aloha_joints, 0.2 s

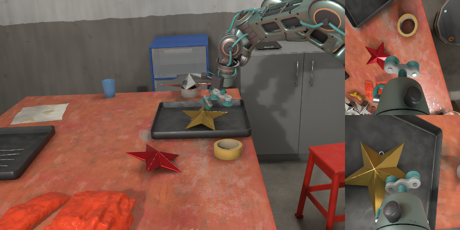R joints 129 8 -27 100 -17 6 137, 627 -463 68, 56 -16 -81, 35 -84 41, 40. L joints 137 0 50 84 41 -43 54, 574 -16 240, 15 -18 -97, -75 62 -23, 40. Torso joints 507. Camera 613 1114 639, 10 -93 -36, -99 -8 -7
[2.398, 0.005, 0.881, 1.463, 0.709, -0.745, 0.935, 1.00, 2.251, 0.135, -0.470, 1.740, -0.303, 0.106, 2.396, 1.00, 0.507]

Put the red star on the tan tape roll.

[2.327, 0.060, 0.873, 1.509, 0.663, -0.503, 1.005, 1.00, 2.289, 0.110, -0.493, 1.782, -0.318, 0.109, 2.398, 1.00, 0.509]
